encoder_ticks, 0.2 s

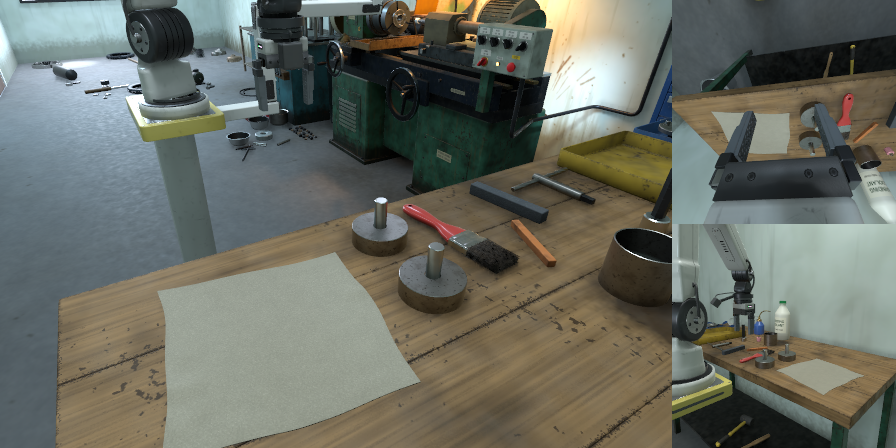R joints -26 -1 132 0 49 26, 379 134 202, 0 0 -100, 0 100 0, 68. Camera 1017 -126 379, -75 41 -52, 49 87 -1
1747,2038,3553,2048,2600,2349,68

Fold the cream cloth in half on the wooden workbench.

1747,2038,3553,2048,2600,2349,68
